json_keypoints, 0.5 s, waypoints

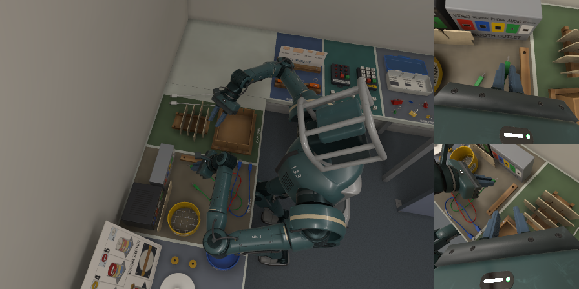R 427 -199 188, 39 51 -77, 80 -61 0, 30. L 483 -32 69, 63 -15 -76, -23 -97 0, 10. Base. Camera 354 507 1221, 4 -50 -87, -99 -15 4
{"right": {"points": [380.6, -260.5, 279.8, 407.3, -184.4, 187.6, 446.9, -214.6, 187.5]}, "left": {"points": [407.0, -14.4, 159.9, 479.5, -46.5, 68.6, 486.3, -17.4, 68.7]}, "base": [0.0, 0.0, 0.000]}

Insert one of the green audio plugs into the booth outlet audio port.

{"right": {"points": [381.0, -260.6, 279.7, 407.6, -184.3, 187.5, 447.2, -214.5, 187.4]}, "left": {"points": [458.9, -48.5, 149.6, 537.1, -61.3, 58.9, 537.8, -41.3, 58.9]}, "base": [-0.1, -0.1, 0.000]}
